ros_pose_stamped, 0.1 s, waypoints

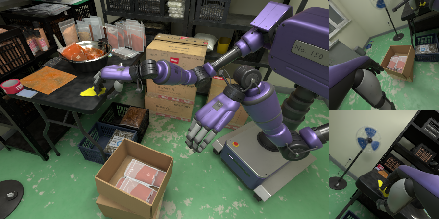R 1100 -599 756, 38 -32 -87, 67 -55 50, 43, tips 27 47 217, 37 117 220, 7 116 219, -22 118 213, -48 121 191. L 737 -79 726, -12 0 -99, -99 0 12, 168, tips 26 19 216, 37 -182 218, 7 -183 219, -22 -184 213, -49 -181 180. Camera 1219 294 1402, -39 -63 -68, -86 50 3
right_pose: {position: {x: 1.0996, y: -0.5989, z: 0.7557}, orientation: {x: 0.873, y: 0.415, z: 0.107, w: 0.235}}
right_gripper: {position: 0.0429}
right_thumb: {thumb_x: 0.0268, thumb_y: 0.0475, thumb_z: 0.2173}
right_index: {index_x: 0.0368, index_y: 0.1168, index_z: 0.2197}
right_middle: {middle_x: 0.0069, middle_y: 0.1165, middle_z: 0.2189}
right_ring: {ring_x: -0.0216, ring_y: 0.1177, ring_z: 0.2129}
right_little: {little_x: -0.0478, little_y: 0.1210, little_z: 0.1913}
left_pose: {position: {x: 0.7373, y: -0.0794, z: 0.7261}, orientation: {x: 0.706, y: -0.706, z: -0.041, w: 0.042}}
left_gripper: {position: 0.1680}
left_thumb: {thumb_x: 0.0263, thumb_y: 0.0185, thumb_z: 0.2162}
left_index: {index_x: 0.0368, index_y: -0.1824, index_z: 0.2183}
left_middle: {middle_x: 0.0070, middle_y: -0.1830, middle_z: 0.2192}
left_ring: {ring_x: -0.0219, ring_y: -0.1840, ring_z: 0.2127}
left_little: {little_x: -0.0491, little_y: -0.1808, little_z: 0.1800}

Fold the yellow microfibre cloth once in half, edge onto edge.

right_pose: {position: {x: 1.0970, y: -0.5976, z: 0.7421}, orientation: {x: 0.869, y: 0.412, z: 0.119, w: 0.245}}
right_gripper: {position: 0.0428}
right_thumb: {thumb_x: 0.0266, thumb_y: 0.0474, thumb_z: 0.2173}
right_index: {index_x: 0.0369, index_y: 0.1165, index_z: 0.2206}
right_ring: {ring_x: -0.0216, ring_y: 0.1168, ring_z: 0.2129}
right_little: {little_x: -0.0478, little_y: 0.1202, little_z: 0.1913}
left_pose: {position: {x: 0.7374, y: -0.0788, z: 0.7265}, orientation: {x: 0.706, y: -0.706, z: -0.040, w: 0.040}}
